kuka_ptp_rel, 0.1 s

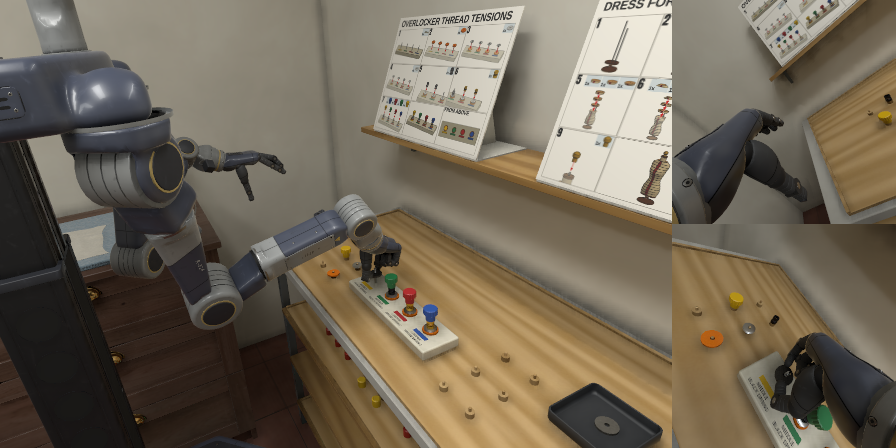R joints -49 26 49 86 5 -72 -33, 521 -37 53, -2 8 -100, 85 52 2, 14, tips 18 26 107, 17 66 108, 7 45 64, -10 43 57, -22 42 52. L joints 22 -7 30 127 52 -72 -43, 399 351 201, 50 0 -87, -87 0 -50, 96, tips 15 12 123, 21 -106 124, 4 -106 125, -13 -107 122, -28 -104 102. Torso joints 588. Base. Camera 93 -819 589, 36 84 -41, 90 -43 -8

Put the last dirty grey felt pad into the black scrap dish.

R: PTP_REL {A1 0.69, A2 1.11, A3 -0.54, A4 1.44, A5 -0.64, A6 -2.41, A7 0.09}
R: GRIP(0.0)
